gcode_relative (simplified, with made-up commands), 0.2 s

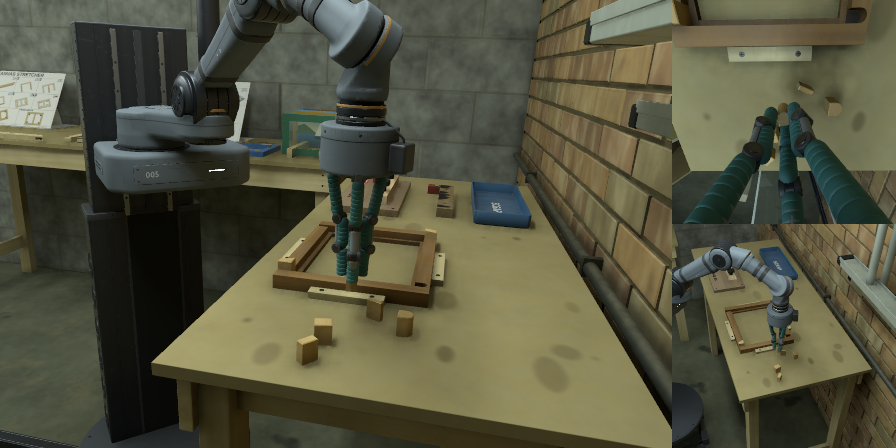R 643 133 942, -1 0 -100, 4 100 0, 16. Base. Camera 1198 -239 1208, -81 50 -29, 52 86 4

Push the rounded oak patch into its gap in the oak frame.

G91 G1 X-2.5 Y22.6 Z0.1 A-0.2 B-0.4 C-16.0 S0.0
